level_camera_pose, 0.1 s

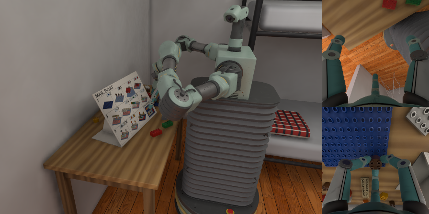R -1 677 1475, 1 100 1, -69 1 -73, 25, tips 0 -20 146, 18 10 146, -18 10 146. L 41 457 951, 0 100 0, 22 0 98, 142, tips 0 82 147, 71 -41 147, -71 -41 147. Base. Camera 714, 1 44 90, 100 -2 0
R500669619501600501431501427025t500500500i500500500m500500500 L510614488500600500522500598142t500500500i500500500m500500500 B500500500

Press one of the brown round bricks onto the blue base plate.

R499670619501600501431501428010t500520489i473486483m525485484
